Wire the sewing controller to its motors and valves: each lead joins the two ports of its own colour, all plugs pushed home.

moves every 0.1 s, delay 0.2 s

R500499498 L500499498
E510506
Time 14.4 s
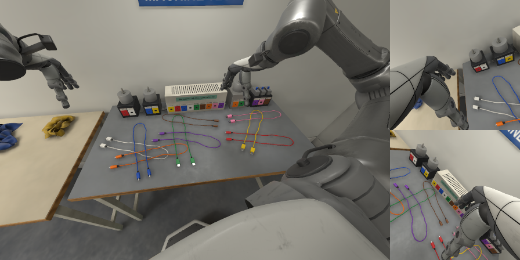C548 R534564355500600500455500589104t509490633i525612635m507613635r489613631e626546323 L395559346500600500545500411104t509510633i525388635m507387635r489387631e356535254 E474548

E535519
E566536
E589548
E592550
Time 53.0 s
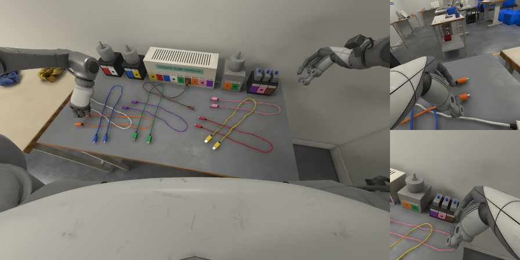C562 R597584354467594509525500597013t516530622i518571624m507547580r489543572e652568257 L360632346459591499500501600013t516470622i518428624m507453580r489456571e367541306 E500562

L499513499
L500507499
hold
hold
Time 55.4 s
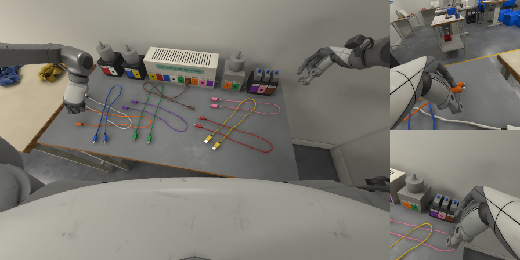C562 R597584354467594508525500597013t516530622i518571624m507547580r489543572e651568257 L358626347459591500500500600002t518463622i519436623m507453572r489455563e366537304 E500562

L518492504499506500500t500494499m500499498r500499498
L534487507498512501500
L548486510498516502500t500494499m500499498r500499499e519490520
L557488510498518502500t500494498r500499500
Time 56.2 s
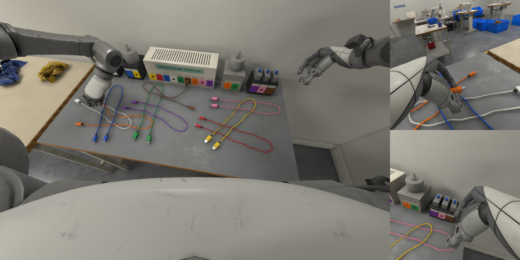C562 R597584354467594508525500597013t516530622i518571624m507547580r489543572e651568257 L386619353458590509531505595002t518463622i519436623m507452567r489453560e375533314 E500562

L560496510498519503500t501486495i503514494e548495529
L560497510498520502500t501486495e552496527
L560498510498521502500t501486495i502514493e558492525
L560498511499521503500t501486495e561494522
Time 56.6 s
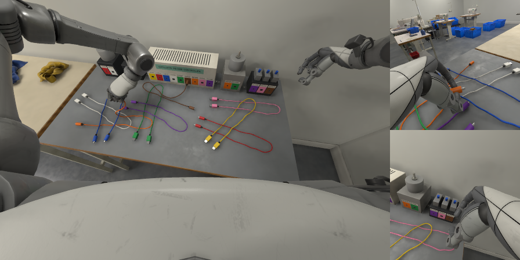C562 R597584354467594508525500597013t516530622i518571624m507547580r489543572e651568257 L412618359458589518556510582002t518462622i520437623m507452567r489453560e394528327 E500562

L560498511499521503500t501486495
L559500511500521503500t501486495i502513493
L558501511500522503500t500491497i501508496
L558501512500522503500t500494498i501505498e563498506
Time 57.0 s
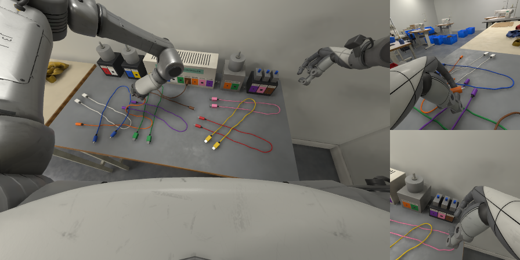C562 R597584354467594508525500597013t516530622i518571624m507547580r489543572e651568257 L437617364461587529578515561002t518462622i519437623m507452567r489453560e417526336 E500562

L558501513500523503500t500492498i501507497e564493501
L557501513501524504500t501491497i502509496
L555503513502524504500t501489496i502511495
L554504515502525503500t501487495i502513494
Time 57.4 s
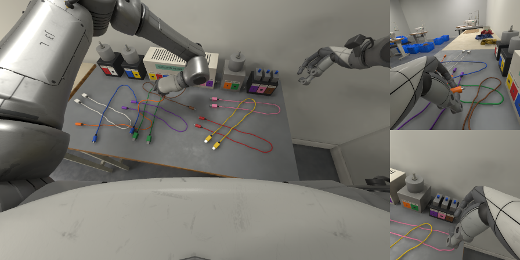C562 R596584354467594508525500597013t516530622i518571624m507547580r489543572e651568257 L462618370467585540592519533002t518462622i519436623m507452567r489453560e442524339 E500562

L552506517502525503500t501486495i502514493e537512495
L549508519502523503500t501486495e534514494
L542513522502517501500t501486495
L532516524502510500500t501486495
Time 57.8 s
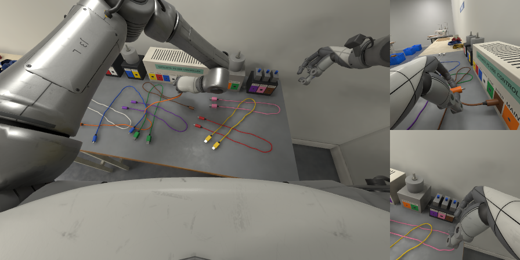C562 R596584354467594509525500597013t516530622i518571624m507547580r489543572e651568257 L485620378478583551597525500002t518462622i519437623m507452567r489453560e461527337 E500562

L517519523t501486495
L504521520t501486495
L497518515t501486495
L495513509t501486495
